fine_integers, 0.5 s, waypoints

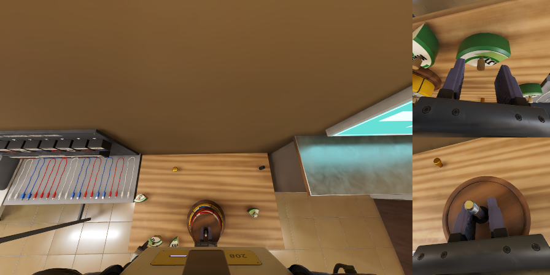R 39 2 1122, 79 0 -61, 0 -100 0, 22. L -77 309 944, 29 -12 -95, 38 92 0, 48. Base. Head 0 69. Camera 216 0 1878, 36 0 -93, 0 -100 0
3888,173,112225,28163,24,13850,2183,-7676,30940,94443,5488,27767,-847,4816,0,0,0,-12,12001

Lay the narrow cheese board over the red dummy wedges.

3888,173,110425,28187,-57,13781,4183,-6277,30338,92243,5475,27798,-841,0,30,7,-6,-34,12002
